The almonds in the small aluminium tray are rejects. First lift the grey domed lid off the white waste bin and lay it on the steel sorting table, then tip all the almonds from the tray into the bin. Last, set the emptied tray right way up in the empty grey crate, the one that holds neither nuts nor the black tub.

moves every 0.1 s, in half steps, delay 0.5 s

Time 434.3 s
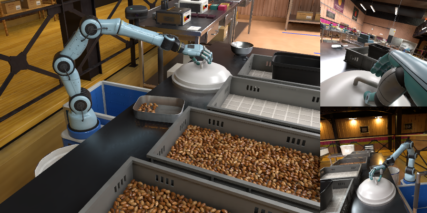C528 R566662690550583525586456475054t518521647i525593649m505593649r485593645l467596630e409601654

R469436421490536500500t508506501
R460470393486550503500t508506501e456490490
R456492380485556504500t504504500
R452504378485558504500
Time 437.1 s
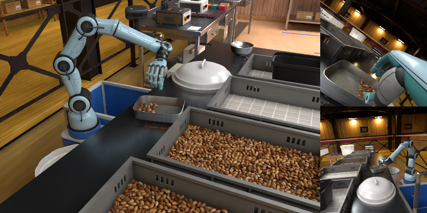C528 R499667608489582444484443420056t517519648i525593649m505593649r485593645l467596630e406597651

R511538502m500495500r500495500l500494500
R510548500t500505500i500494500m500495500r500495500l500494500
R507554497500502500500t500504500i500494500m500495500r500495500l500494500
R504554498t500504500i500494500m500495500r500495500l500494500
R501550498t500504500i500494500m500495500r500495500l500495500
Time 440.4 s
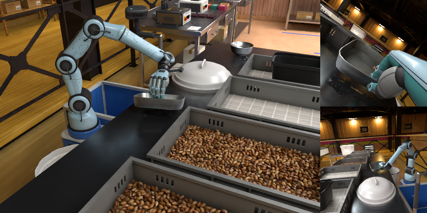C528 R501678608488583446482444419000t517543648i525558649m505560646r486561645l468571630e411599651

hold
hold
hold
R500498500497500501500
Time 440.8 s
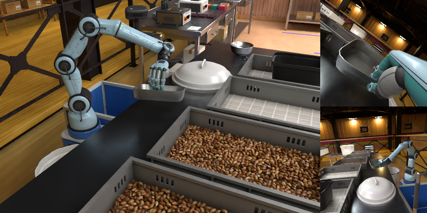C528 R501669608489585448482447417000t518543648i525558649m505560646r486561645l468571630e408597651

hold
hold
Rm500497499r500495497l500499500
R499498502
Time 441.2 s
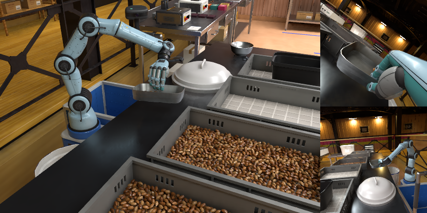C528 R501669608489585449482447417000t518544648i525559649m505560647r486560645l467570630e408597651

hold
hold
hold
hold
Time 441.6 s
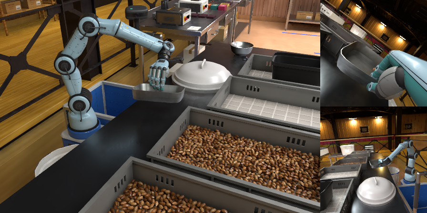C528 R501669608489585448482447417000t518544648i525559649m505560647r486560645l467570630e408597651

hold
hold
R489488478504508498500
R475476451509518497500
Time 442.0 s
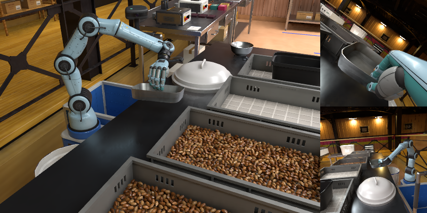C528 R501669608489585448482447417000t518543648i525559649m505560647r485559644l467569630e408597651

R455460416516530491500
R441448395520540489500
R426442382522546486500
R418442379523550484500
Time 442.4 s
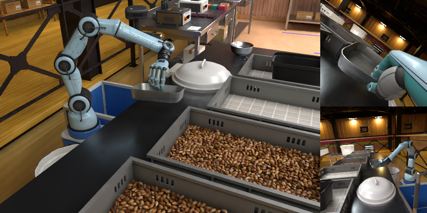C528 R501669608489585448482447417000t518543648i525559649m505560647r485559644l467569630e408597651

R413446380521550483500
R411450381520550482500t503531487i500491497m501497498r501497498l500499500
R411454386518550484500
R409460389517552482500
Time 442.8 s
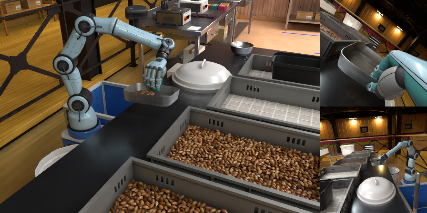C528 R493662593485591460463458417000t518544648i525559649m505560647r485560644l467569630e403595646

R408468394516552484500
R407474395514552483500
R407484402513554485500
R406494407510554485500
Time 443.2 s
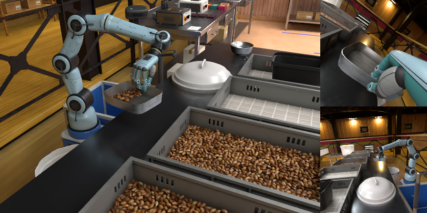C528 R477653573487597479435476428000t518544648i526560650m505560647r485560644l467568630e398593642

R409508414508556488500
R409522421507556490500
R410536429506556492500
R413546436503556492500
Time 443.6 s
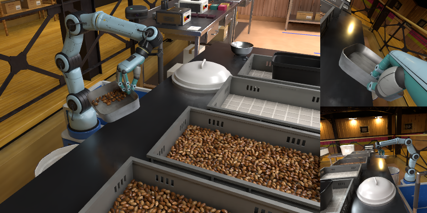C528 R461648555494600493413492451000t518545648i526561650m505561647r485560644l467568630e398592636

R413550443502554489500t502529488i498488496m500495497l500499500
R414546449501552484500
R417536458498546474500
R424526465495540468500
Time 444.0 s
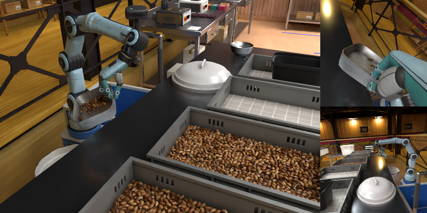C528 R445650540502600500402502483000t518545648i526561650m505561647r485560644l467568630e399593628

R432518475492532463500
R440512481489528459500
R446510487486522457500
R450512492486520454500
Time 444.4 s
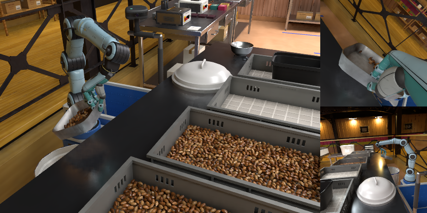C528 R430659530512599500402512516000t518545648i526561650m505560646r485560644l467567630e397595622

R451516498484518455500
R451524501484516455500
R452528503483514454500
R452534506481514453500
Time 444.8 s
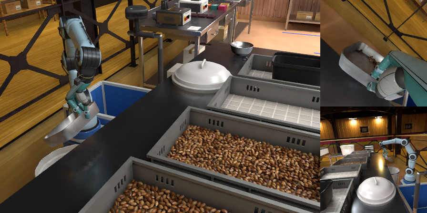C528 R419663525535593490413536534000t518545648i526561650m505560646r485560644l467567630e389594628

R456538508480514455500
R456540511480514455500
R458538512479512457500
R458538515477510455500
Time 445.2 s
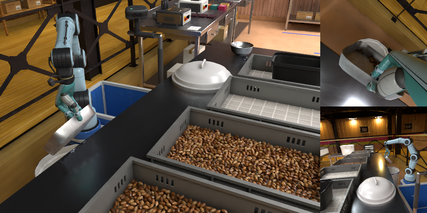C528 R412666523558578476432563538000t518545648i526561650m505561646r485560644l467567630e384593638

R459534518477510455500
R459532521476510454500
R460528523476510454500
R460528523474508456500
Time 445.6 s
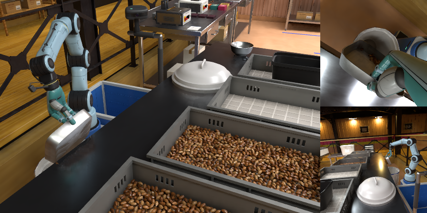C528 R405672524575554462457584533000t518546648i526561650m505561646r485560644l467567630e383595647

R461530525474506456500
R461532525472506456500
R463536526472506456500
R463538526470506455500
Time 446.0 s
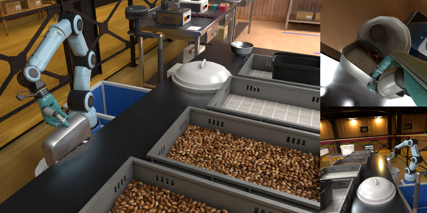C528 R398676527584525451484596522000t518546648i526561650m505561646r485560644l467567630e384598651

R463544526471504454500
R463548526470504455500
R466548525472504456500e445548431
R469546525474502460500e444550433
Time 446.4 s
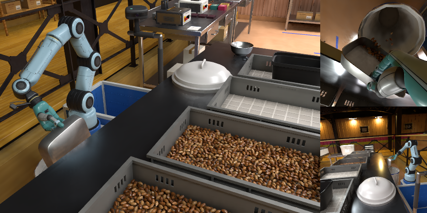C528 R391680531584493446512599506000t518546648i526561650m505560646r485560644l467567630e383602648

R475538519480502469500
R481526514484502477500t502529487i498490496r500498499l500499500
R490514508
hold
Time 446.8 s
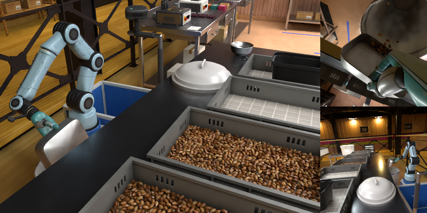C528 R384687535577462448538592488000t518545648i526561650m505560646r485559643l467567630e376609637

R500500500499500497500
hold
hold
R502500501
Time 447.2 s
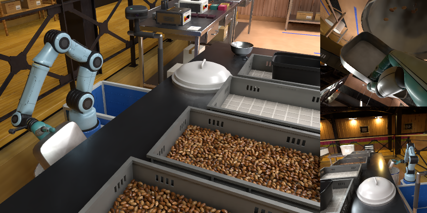C528 R380692539568444453552582477000t518545648i526561650m505560646r485559643l467567630e369614630

hold
hold
R500498500
hold
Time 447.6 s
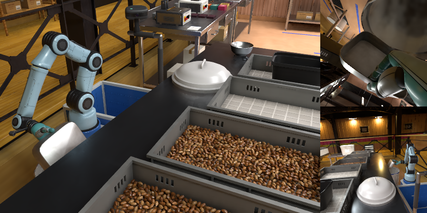C528 R379693539566441453554580476000t518545648i525560650m505560646r485559643l467566630e368615629

hold
hold
hold
hold
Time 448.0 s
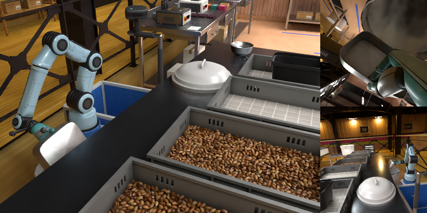C528 R379693539566441453554580476000t518545648i525560650m505560646r485559643l467566630e368615629

hold
R500486500503496507500t502530487i499491497m500495498r501499500l500499500
R500470500508490517500
R501446498511482534500
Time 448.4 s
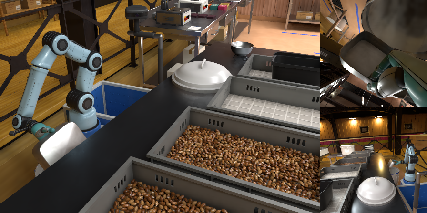C528 R379693539566441453554580476000t518545648i525560650m505560646r485559643l467566630e368615629

R501428498514476546500
R502412497518472556500
R502406497519472561500i498489496l501499500
R503404495519472564500
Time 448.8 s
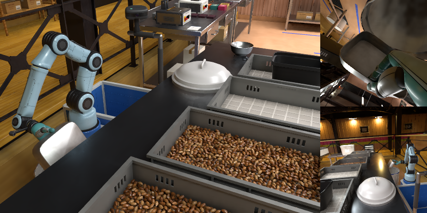C528 R379692539568443454553582478000t518545648i526561650m505560646r485560643l467566630e369614631

R506402495519470564500
R513402495518468563500
R522404496516466562500
R537408496512464561500
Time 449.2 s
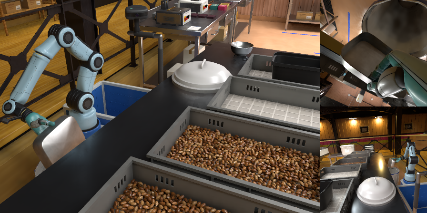C528 R380681539587470461530595493000t518546648i526561650m505560646r486560644l467565630e378605640

R551414496508460559500
R570420497503454556500
R588426499498450552500
R605434502493448546500e501494496
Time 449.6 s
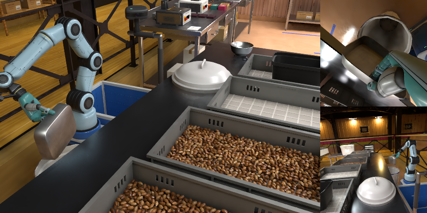C528 R382666539597510477491599506000t517546648i525562650m505560646r486560644l468564630e382598646

R619440503488444543500e500498493
R631450507485442536500i499487495m501493496l500499500
R641454509481440531500
R649460512479438527500
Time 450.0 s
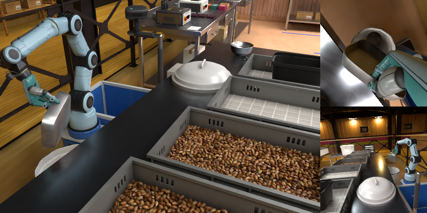C528 R391652540589546502454589504000t518547648i525562650m505561646r486560644l468564630e383595647

R654464516477436523500
R657466518476436520500
R658466521475436519500
R658468523474438516500
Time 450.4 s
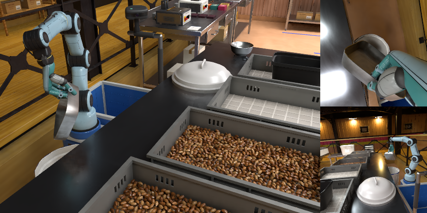C528 R412643542568568526435573478000t518547648i525563650m505561646r486560644l468564630e383594645

R658468528471438514500
R658470528470438511500
R658474531470436509500
R662478533471436507500
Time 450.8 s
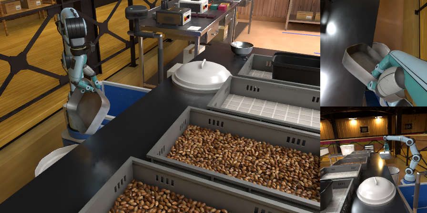C528 R438637545543582538440557444000t518547647i525564651m505561647r486560644l468563630e386593640

R662482536469438506500
R665486538471438504500
R665490538470438501500t501526488l500499500
R669496540471438500500
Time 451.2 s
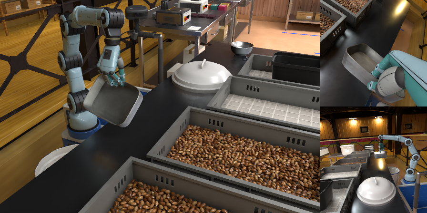C528 R466632549519592535463540416000t518547647i525564651m505561647r486560644l468563630e393593636

R670504541472438495500
R672512542473438494500
R672518542474440492500
R674526543476442489500e572532494
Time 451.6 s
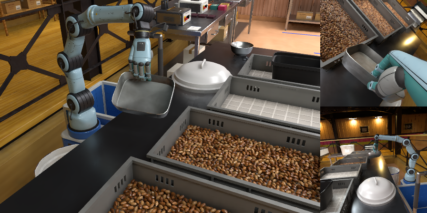C528 R490630554504597524493524403000t518547647i525564651m505561647r486560644l468563630e401594633

R671532544479444485500
R668540542482446483500
R665546542485448483500
R665552542488450482500
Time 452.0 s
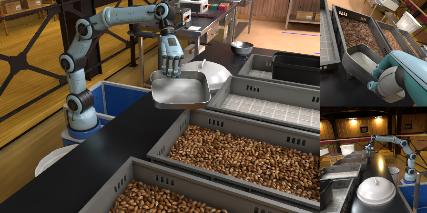C528 R524630561497600505535505407000t518547647i525564650m505561647r486560644l468562630e418598631

R663554541489450480500i499485495m501491495l500499500
R663556538489452480500
R656564531489454480500
R645578519492462483500
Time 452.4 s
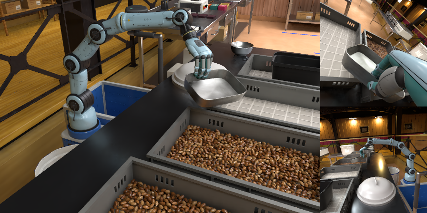C528 R555636569504600492565492425000t518547647i525563650m505561647r486560644l468562630e432604630

R629594503495472487500
R606600487500482490500
R582600476
R555580472
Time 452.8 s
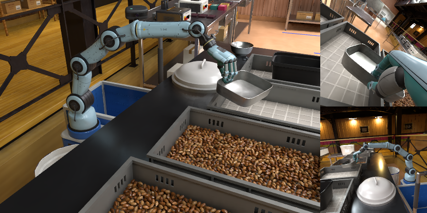C528 R585645577515598488584481449000t518547647i526563650m506561646r486560644l468562630e448614627

R536558476
R517532482499500497500i498487495r500499499l501498499
hold
hold
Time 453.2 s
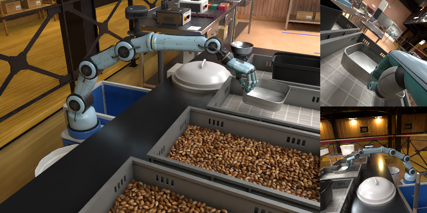C528 R608662579522597489590475464000t518547647i526563650m506561646r486560644l468562630e464627623

hold
hold
Ri499485495l500501500
R500498500
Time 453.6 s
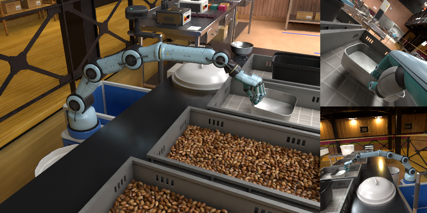C528 R614672575523597489590475465000t518547647i525563650m506561646r486560644l468561630e469632620

R500510500499500497500
R499528502500500493500
R497548501500500490500
R497558501500502490500
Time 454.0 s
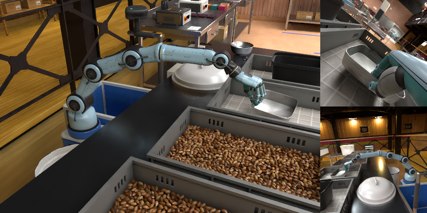C528 R614672575523597489590474465000t518547647i525563650m506561646r486560643l468561629e468632620

R498556499498502492500
R498544499i498487495r500499500e494514501
R499524502
R499510502
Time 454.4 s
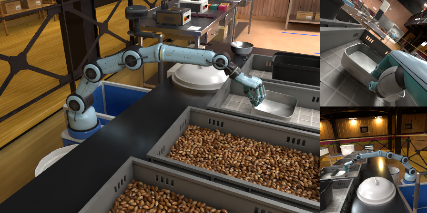C528 R614675575525596489590473465000t518547647i526563650m506561646r485561644l468562630e467632621

hold
hold
hold
Rt501520492i499489496m500493496
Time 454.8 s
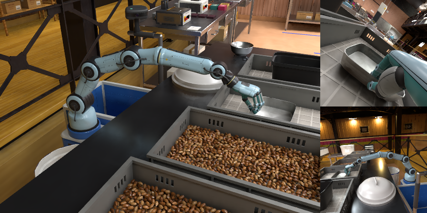C528 R614684575529595489588469464000t518547647i526563650m506561646r485561644l468562630e466634621

R500500500t500507498i500496499m500498499r500499500
Rt500499500i500501500m500501500r500501500
Rl500501500
Ri500504501m500501500r500502500l500502500
Rt500501499i500502500m500501500r500502500
Rt500499499i500505499m500503500r500503500l500504500
Rt500494500i500507499m500508501r500509500l500507500
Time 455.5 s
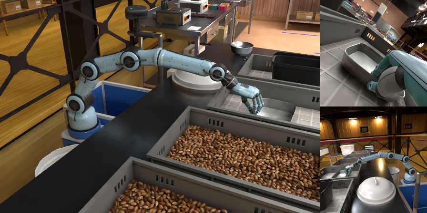C528 R614685575529595489588469465000t518546648i526564651m506562647r485561644l468562630e466634621

Rt500489500i500513500m500512502r500509500l500510500
Rt500488501i500512500m499514502r500509500l498514501
Rt500489500i500511499m499514501r500510500l500511501
Rt500490500i500510499m499513500r500511501l500512500
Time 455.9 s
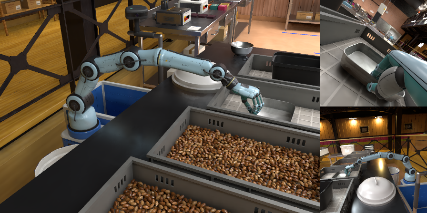C528 R614685575529595489588469464002t518544647i525565651m506563647r485563644l468564629e466634621

Rt500489500i500510499m500512500r500512501l501512500
Rt500489500i500510500m500511500r500512501l500514500
Rt500489500i500510500m500511500r500513500l500511500
Rt500490500i500510500m500510500r500513500l500509500
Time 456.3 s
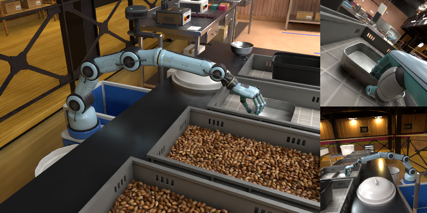C528 R614685575529595489588469464027t518533648i525578650m505577649r485573644l467577630e466634621

Rr500509500l500506500
Rt500497500m500502500r500505500l500505500
hold
hold
